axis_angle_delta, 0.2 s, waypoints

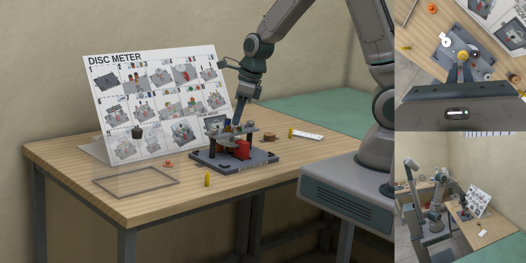R 465 164 133, 15 15 -98, 70 -71 0, 12. Base. Camera -737 1322 631, 73 -61 -31, -63 -78 5

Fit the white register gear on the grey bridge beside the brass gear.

position: 0.0 0.0 -0.5; rotation: 0.50 0.00 -0.87 0.1; gripper: 0.9
